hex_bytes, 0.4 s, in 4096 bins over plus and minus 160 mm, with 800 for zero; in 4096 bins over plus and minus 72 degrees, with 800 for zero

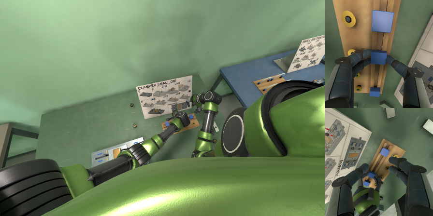R 225 786 375, 0 100 0, 77 0 -64, 45, tips 0 -32 146, 12 30 147, -12 30 147. L 107 906 314, 0 100 0, -30 0 95, 29, tips 0 23 144, 12 -23 146, -12 -23 146. Base. Camera 938, 0 90 43, 100 0 0

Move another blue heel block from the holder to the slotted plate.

800800800800800800A418008008008008008008008008008087FD7AE800800800E408007EF8028008107FE8008107FE800800800
